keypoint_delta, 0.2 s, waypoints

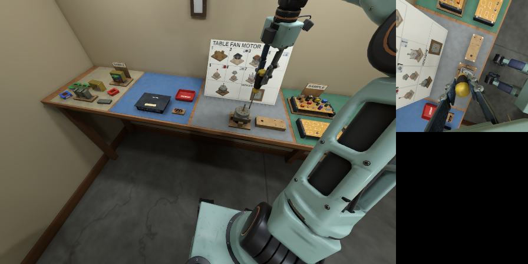R 258 283 515, 1 100 3, 37 3 -93, 31. Base. Camera 521, 0 78 63, 100 0 0

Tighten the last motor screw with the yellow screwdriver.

R499500500505500467495499532 B500500500
